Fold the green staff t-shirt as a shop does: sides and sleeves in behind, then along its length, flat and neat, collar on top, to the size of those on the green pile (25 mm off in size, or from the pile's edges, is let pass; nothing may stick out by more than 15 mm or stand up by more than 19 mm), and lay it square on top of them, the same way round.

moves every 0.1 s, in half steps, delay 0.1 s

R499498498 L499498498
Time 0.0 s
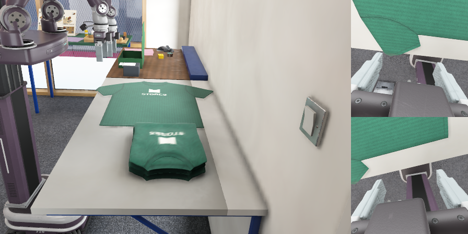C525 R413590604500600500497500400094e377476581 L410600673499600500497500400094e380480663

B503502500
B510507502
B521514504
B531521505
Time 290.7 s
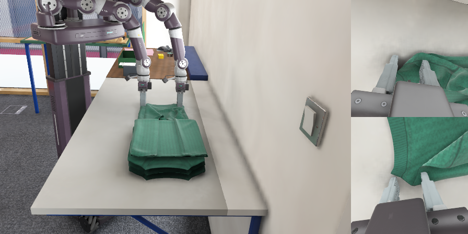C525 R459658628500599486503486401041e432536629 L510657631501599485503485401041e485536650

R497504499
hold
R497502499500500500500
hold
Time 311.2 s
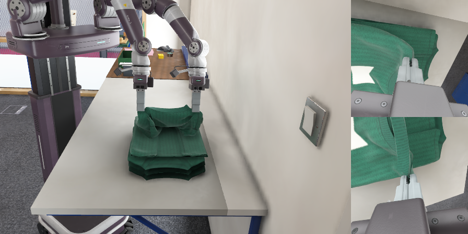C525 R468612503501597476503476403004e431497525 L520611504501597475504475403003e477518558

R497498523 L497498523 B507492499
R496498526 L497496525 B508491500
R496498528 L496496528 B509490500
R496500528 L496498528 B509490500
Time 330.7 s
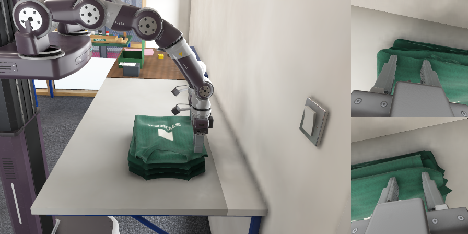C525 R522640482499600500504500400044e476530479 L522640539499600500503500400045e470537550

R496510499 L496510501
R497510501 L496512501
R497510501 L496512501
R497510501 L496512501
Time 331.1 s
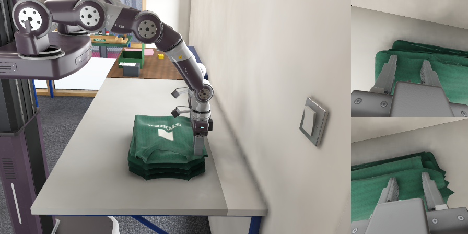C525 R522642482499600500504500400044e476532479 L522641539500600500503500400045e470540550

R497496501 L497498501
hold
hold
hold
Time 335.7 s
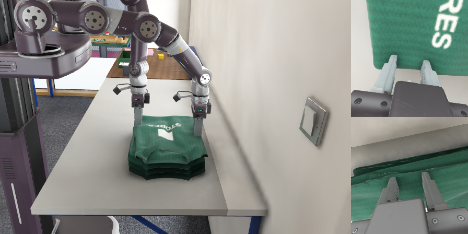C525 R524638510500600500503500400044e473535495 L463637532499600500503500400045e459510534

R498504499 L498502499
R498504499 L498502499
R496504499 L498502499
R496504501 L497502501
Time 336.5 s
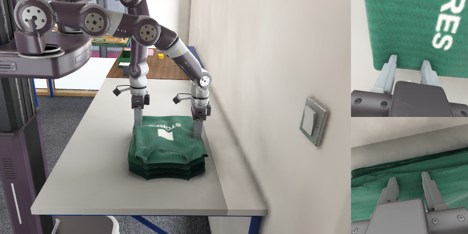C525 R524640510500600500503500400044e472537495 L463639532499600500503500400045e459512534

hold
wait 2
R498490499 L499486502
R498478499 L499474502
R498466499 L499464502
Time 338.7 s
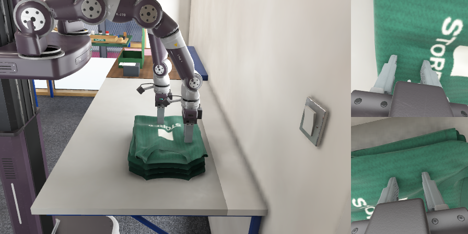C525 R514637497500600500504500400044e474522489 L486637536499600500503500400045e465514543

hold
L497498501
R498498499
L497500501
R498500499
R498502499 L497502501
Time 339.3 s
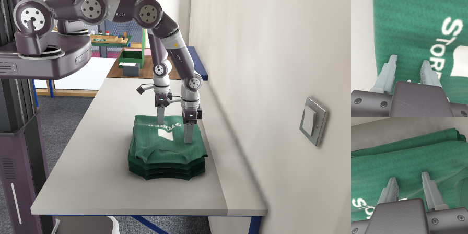C525 R514638497500600500503500400044e474523489 L486638536499600500503500400045e465514543

R497504501 L498504499
R497504501 L498504499
L498502499
R498502499 L497502501
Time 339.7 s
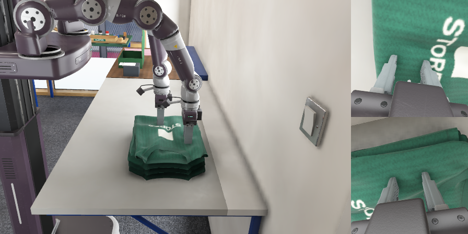C525 R514639497500600500503500400044e474524489 L486639536499600500503500400045e465515543

R498504499 L497502501
R498504499 L500502500
R497504501 L500502500
L498502499
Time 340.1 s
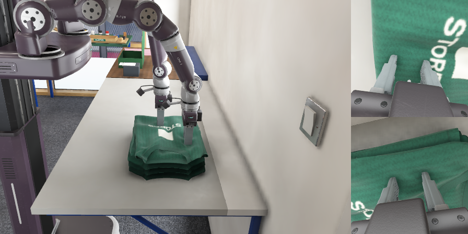C525 R514640497500600500503500400044e474525489 L486639536499600500503500400045e465516543

hold
R498498499
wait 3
R498500499 L497502501
R498504499 L497504501
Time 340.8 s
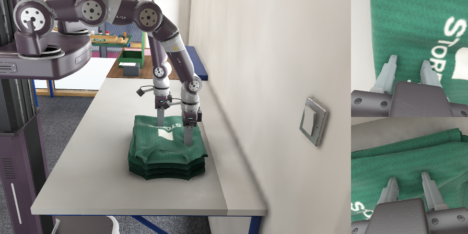C525 R514640497500600500503500400044e474525489 L486640536499600500503500400045e465516543

R498508499 L497506501
R497508501 L500508500
L498506499
R498502499
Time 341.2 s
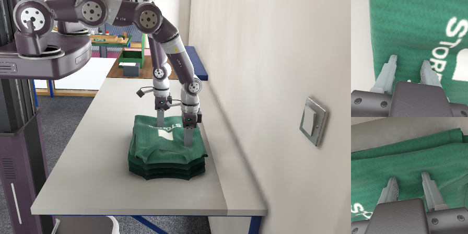C525 R514641497500600500504500400044e474526489 L486641536499600500503500400045e465518543

hold
hold
hold
R498488499 L499492502
R496474499 L499480502
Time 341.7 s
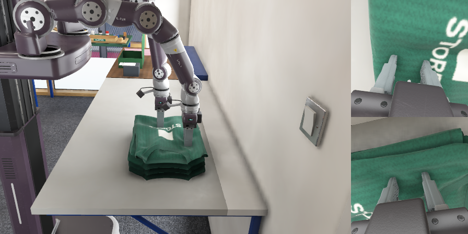C525 R514641497500600500504500400044e474526489 L486641536499600500503500400045e465517543

R496462501 L498470499
R492456499 L498464499
R485458499 L500462500
R473466497 L504466501
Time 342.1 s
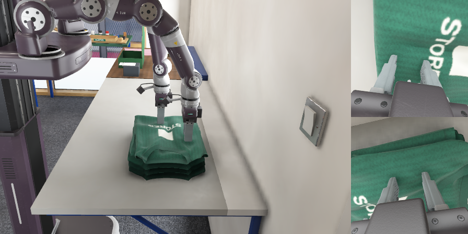C525 R513634497501600500504500400044e473517489 L486635536500600500503500400045e464511543

R451476494 L518470504
R432482490 L539474505
R422490488 L551482507
R422496488 L555494506
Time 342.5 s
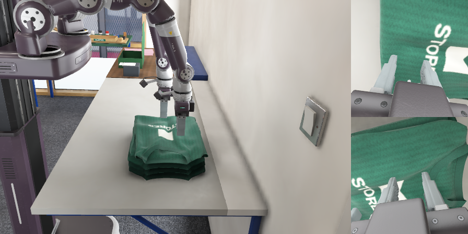C525 R502629495501600500504500400044e471508489 L492629536499600500503500400045e465509545

R422504488 L553508505
R424512489 L547520505
R441518493 L528526503
R461524495 L512528502
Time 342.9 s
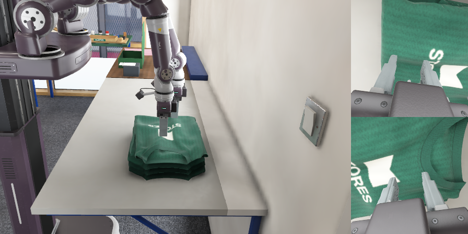C525 R487631493501600500503500400044e469505489 L503632538499600500503500400045e467516547

R480532497 L502530501
R490538499 L498530499
R496534499 L498526499
R498526499 L497520501
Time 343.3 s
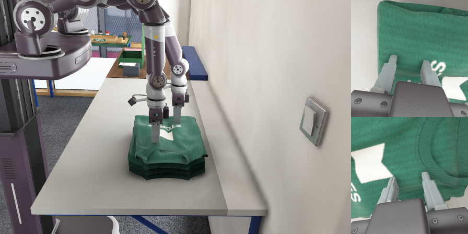C525 R483638492500600500504500400044e470512489 L504639538499600500503500400045e468522547

R498514499 L500510500
hold
hold
L497500501
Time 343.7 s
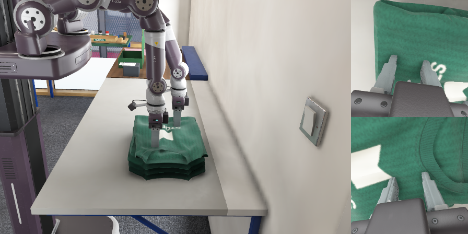C525 R483641492500600500504500400044e471514489 L504640538499600500503500400045e468524547

hold
hold
R497502501
L498502499
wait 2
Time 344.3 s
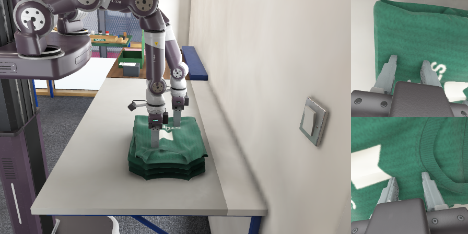C525 R483641492500600500504500400044e471514489 L504641538500600500503500400045e468524547

R498502499 L497500501
L497502501
hold
hold
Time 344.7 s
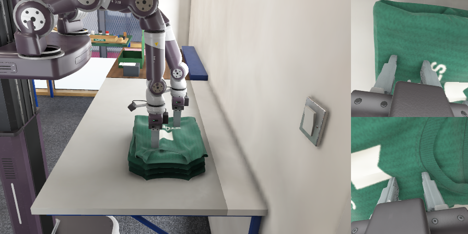C525 R483641492500600500504500400044e471514489 L504641538500600500503500400045e468524547

hold
R498488499 L497490501
R498476499 L498478499
R498464499 L498466499
R494458498 L499458497
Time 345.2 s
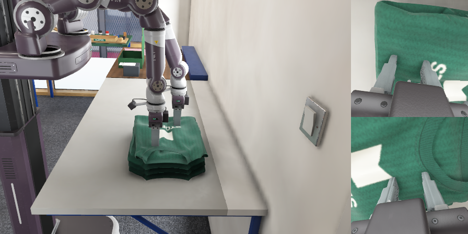C525 R483638492500600500504500400044e470510489 L504638538500600500503500400045e468520547

R490460492 L499458491
R482466485 L500464481
R466474469 L505474460
R453482457 L511482442
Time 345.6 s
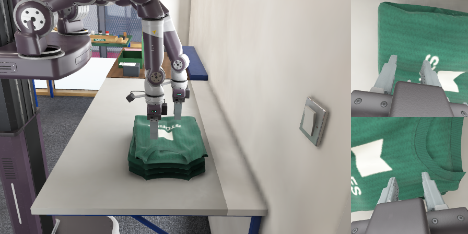C525 R481630490501600500504500400044e468503486 L504630535500600500503500400045e467515544

R448496449 L512496432
R449510451 L512510434
R460522463 L508520452
R474528478497500501500 L505528474
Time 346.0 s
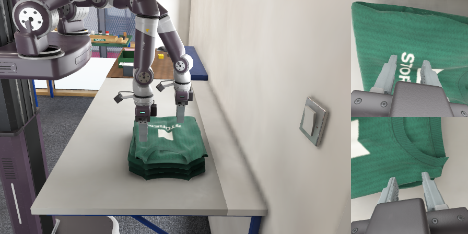C525 R470631479500600501504501400044e468504479 L507631520499600501503501400045e466521537

R488534492 L501534490
R494536500 L499536497
R497532501 L497532501
R497524501 L497524501
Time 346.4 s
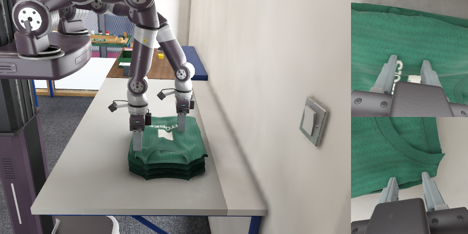C525 R468638478500600500504500400044e470511478 L508638519499600500503500400045e466529536

R497512501e407520494 L497512501
Re405512493
R497500501
Re405508493
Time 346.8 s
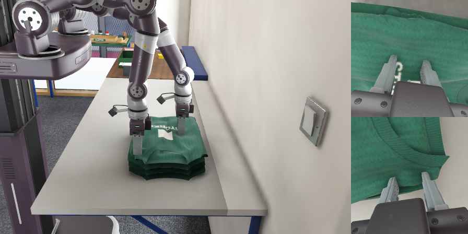C525 R468640478500600500504500400044e471513478 L508640519499600500503500400045e466530536

hold
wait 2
L497500501
R497502501 L497502501
hold
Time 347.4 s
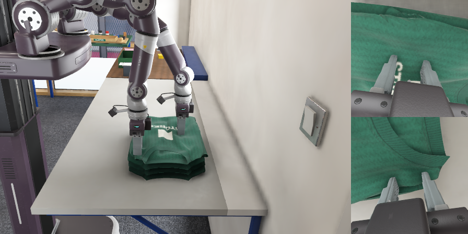C525 R468641478500600500504500400044e471513478 L508641519500600500503500400045e466530536

R497502501
R498502499 L497502501
hold
hold
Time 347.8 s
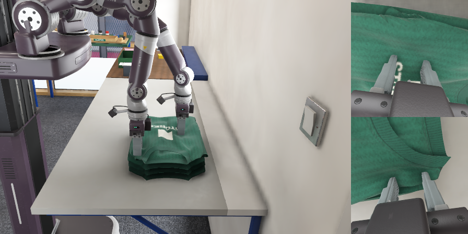C525 R468641477500600500504500400044e471514478 L508641519500600500503500400045e466531536

R499502502 L497502501
hold
R497500501
hold
hold
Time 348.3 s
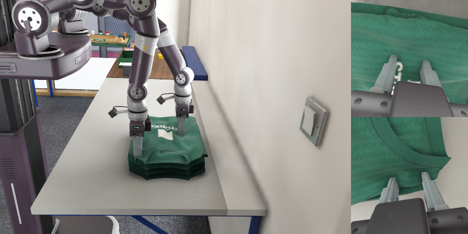C525 R468641478500600500504500400044e471514478 L508641519500600500503500400045e466531536

R497486501 L497490501
R497472501 L497476501
R497458503 L499462502
R496454507 L498456506
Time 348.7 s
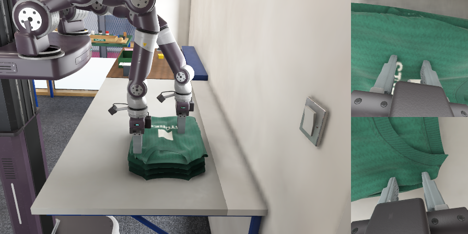C525 R468637478500600500504500400044e470509478 L508637519500600500503500400045e466526536

R495458520 L501460515
R494468536 L505468529
R492476561 L511476548
R490484579 L518482565
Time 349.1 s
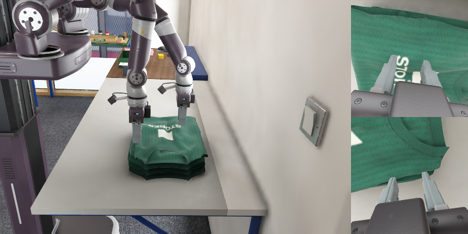C525 R467629485500600499504499400044e467502486 L509630524500600500503500400045e466520540

R488496587 L519496576
R489508583 L517508573
R490518566 L511520554
R495526547 L508526532
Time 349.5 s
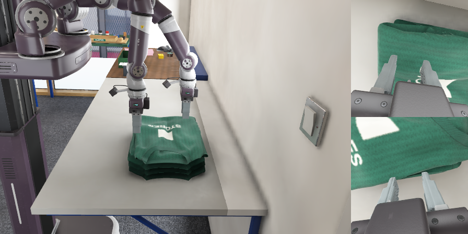C525 R465631501500600499503499400044e462503501 L513631539499600499503499400045e469521549

R498534525 L502534513
R497540508 L501538504
R499536502 L498534499
R498528499 L498526499
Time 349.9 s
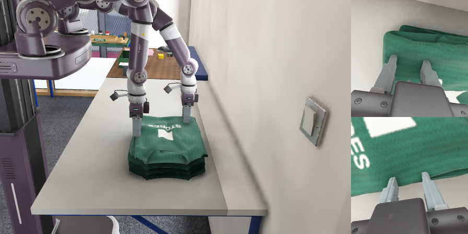C525 R465639504500600499503499400044e463511504 L514639541499600500503500400045e470528550

R498516499 L498514499
hold
L496500501
hold
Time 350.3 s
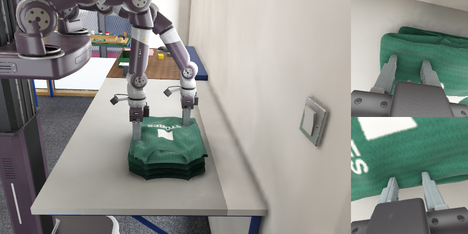C525 R465641504500600499504499400044e463513504 L514641541500600500503500400045e470530550

hold
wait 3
R498502499 L498502499
hold
L496502501
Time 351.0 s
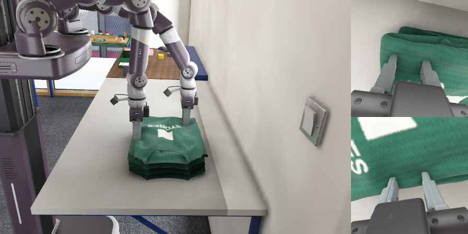C525 R465641504500600499504499400044e463513504 L514641541500600500503500400045e470530550

L496502501
R498502499
hold
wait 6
R498490499 L496488499
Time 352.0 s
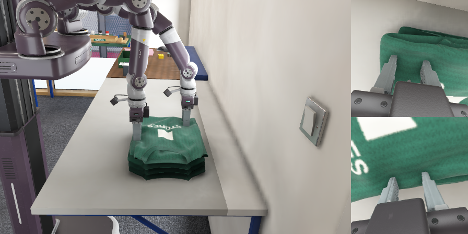C525 R465641504500600500504500400044e464513504 L514641541500600500503500400045e470530550

R498480499 L496474501
R498468499 L494460500
R498462499 L490452499
R503462499 L475458498
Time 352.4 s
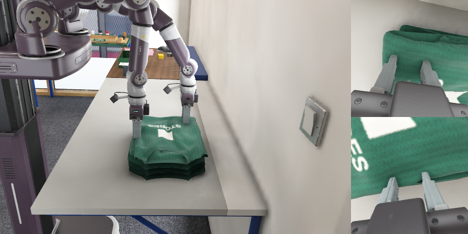C525 R465636504500600500504500400044e462508504 L513635541500600500503500400045e469523550

R510466497 L456472498
R529472491 L434480497
R544478483 L418486498
R546486484 L427492497
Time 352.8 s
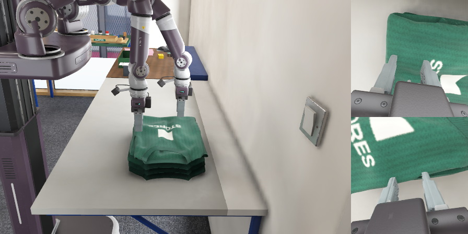C525 R469630503500600500503500400044e463502500 L503630540500600500503500400045e466512548

R534494488 L446496497
R527500490501500498500 L458498499
R525500489 L460498499
R532504487 L448502499
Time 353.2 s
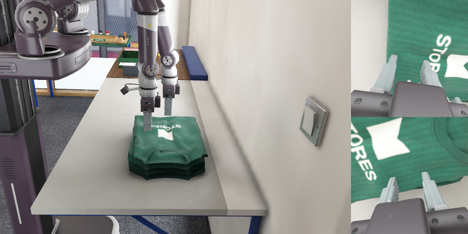C525 R477629500500600500504500400044e465502496 L492629540500600500503500400045e464507547

R544510483498500499500 L427508497
R541518484 L423514497
R525524489 L439518498
R510530497 L462526500
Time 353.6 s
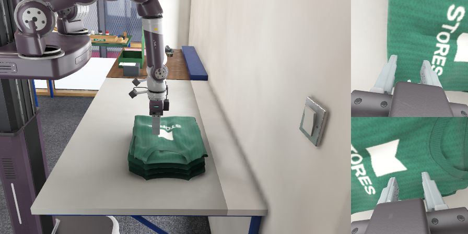C525 R485632497500600499504500400044e468507493 L478631539500600500503500400045e461506544

R503534499 L481536500
R500532500 L489540501
R498526499 L496536501
R498516499 L498522499
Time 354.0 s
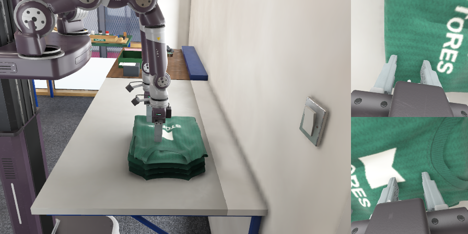C525 R486639497500600499504499400044e470514493 L474639539499600500503500400045e462514543

R498506499 L498510499
R497502501
R497500501
Re515500501
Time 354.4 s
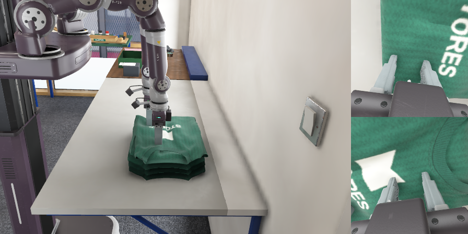C525 R486641497500600499504499400044e470515493 L475641539500600500503500400045e462515543

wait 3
R498500499
hold
R498502499
L498502499
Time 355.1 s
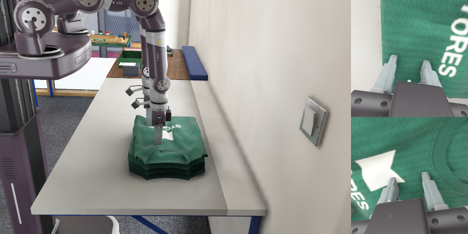C525 R486641497500600499504499400044e470515493 L475641539500600500503500400045e462515543

hold
R498502499
hold
hold
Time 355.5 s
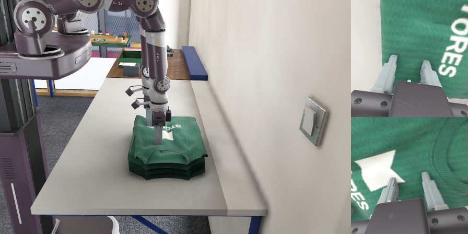C525 R486641497500600499504499400044e471515493 L475641539500600500503500400045e463515543

hold
hold
R497486501 L497494501
R497472501 L497484501
R502458501 L498472499
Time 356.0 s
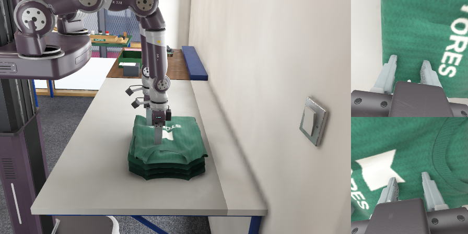C525 R486639497500600499504499400044e470513493 L475640539499600500503500400045e462514543

R504454501 L498464499
R520458505 L496464499
R535470508 L495468496
R563478513 L486470487
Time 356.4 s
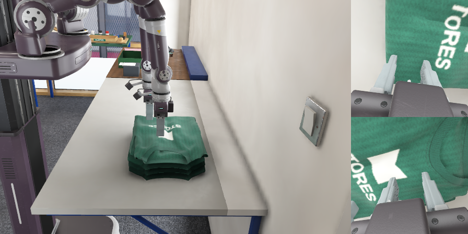C525 R490631498501600499504499400044e469506493 L474633539500600500503500400045e461507543

R579484516 L475472475
R585490516 L463484464
R585496516 L458496461
R585504516 L462510464
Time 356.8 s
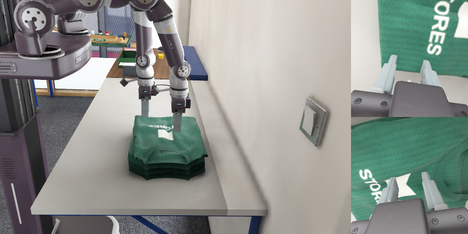C525 R508629501500600499504499400044e471512493 L468629532500600500503500400045e457503537

R583510517 L470522469
R567516514 L483528482
R547522512501500498500 L492530493
R523532506 L498530499
